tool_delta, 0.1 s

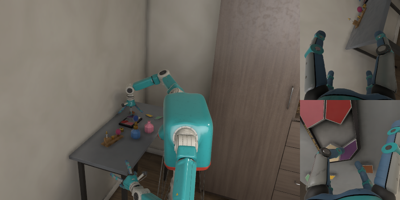R -130 1049 2043, 2 100 1, -11 -1 99, 37, tips 0 -25 123, 96 0 109, 0 25 124, -92 0 113. L -123 1024 1263, -50 7 86, 84 28 46, 126, tips 0 73 123, 73 0 123, 0 -73 123, -73 0 123. Base. Camera 1098, 1 41 91, 100 -2 0

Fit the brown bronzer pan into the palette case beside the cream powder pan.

R495519496500500521511t500494500i500500500m500506500r495500496
